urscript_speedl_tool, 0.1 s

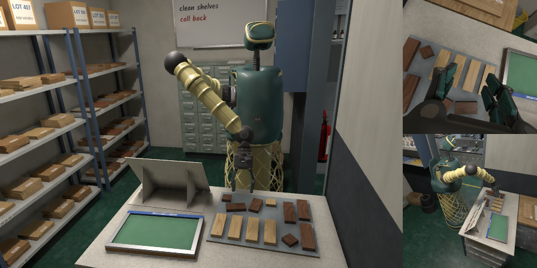R 146 648 998, -9 91 -41, -98 -1 21, 64. Base. Camera 860, -2 36 93, 100 5 0

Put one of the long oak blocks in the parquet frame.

speedl(in_tool([-0.006, -0.118, 0.229, -0.05, 0.00, 0.10]), a=5)
rq_move(110)
set_base([0.000, 0.000, 0.00])
